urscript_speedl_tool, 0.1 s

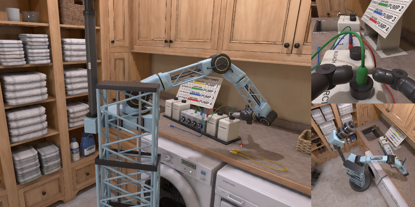R 574 496 1584, -46 17 87, 88 -1 47, 26, tips 0 -26 158, 30 123 158, 0 23 160, -30 123 158. Base. Camera 1669, 1 27 96, 100 -2 0

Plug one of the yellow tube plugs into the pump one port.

speedl(in_tool([0.013, 0.002, -0.139, 0.00, 0.00, 0.00]), a=5)
rq_move(213)
set_thumb([0.000, 0.000, 0.000])
set_index([0.000, 0.000, 0.000])
set_middle([0.000, 0.000, 0.000])
set_ring([0.000, 0.000, 0.000])
set_base([0.000, 0.000, 0.00])
